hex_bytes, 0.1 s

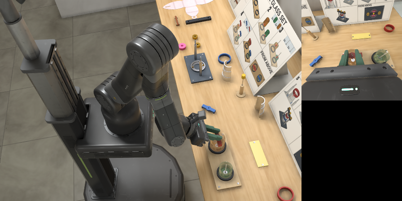R 119 1127 677, 77 62 11, 14 0 -99, 20. Camera 1226, -9 79 60, 99 11 0

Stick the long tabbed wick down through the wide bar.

8058047FF800800800FEE
